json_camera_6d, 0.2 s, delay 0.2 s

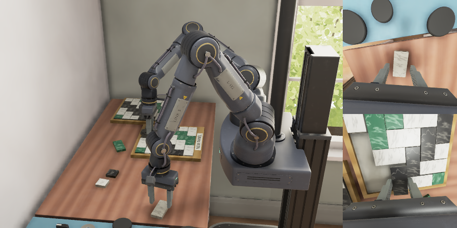R -95 69 1693, 0 94 34, -14 34 -93, 39. L -35 291 1267, 2 90 44, -93 -15 33, 52. Base. Camera 864, -2 -90 -44
{"right": {"position": [-0.095, 0.069, 1.693], "rotation": [0.990, 0.046, -0.131, -0.139, 0.339, -0.930], "gripper": 0.039}, "left": {"position": [-0.035, 0.291, 1.267], "rotation": [-0.366, 0.415, -0.833, -0.931, -0.148, 0.335], "gripper": 0.052}, "base": [0.000, 0.000, 0.000]}

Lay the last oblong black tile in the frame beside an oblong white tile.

{"right": {"position": [-0.095, 0.068, 1.694], "rotation": [0.990, 0.044, -0.131, -0.138, 0.340, -0.930], "gripper": 0.031}, "left": {"position": [-0.035, 0.291, 1.269], "rotation": [-0.367, 0.415, -0.832, -0.930, -0.148, 0.336], "gripper": 0.052}, "base": [0.000, 0.000, 0.000]}
